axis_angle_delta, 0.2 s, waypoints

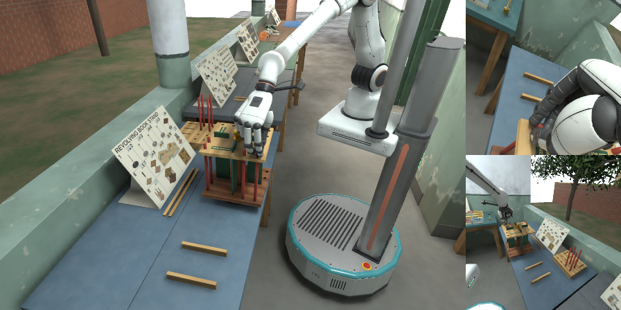R 207 605 287, -5 2 -100, -12 99 3, 0, tips 22 56 176, 34 77 178, 9 75 177, -14 60 80, -31 60 72. Base. Camera -262 1303 816, 54 -64 -55, -77 -63 -1

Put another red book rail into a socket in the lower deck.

position: -0.1 -0.3 -0.1; rotation: -0.88 0.44 0.17 0.2; thumb: 0.1 0.9 -0.3; index: -0.1 -0.6 -0.2; middle: 0.0 -0.3 -0.1; ring: 0.0 0.0 0.0; little: 0.1 -0.1 0.1
base: 0.0 0.0 0.0
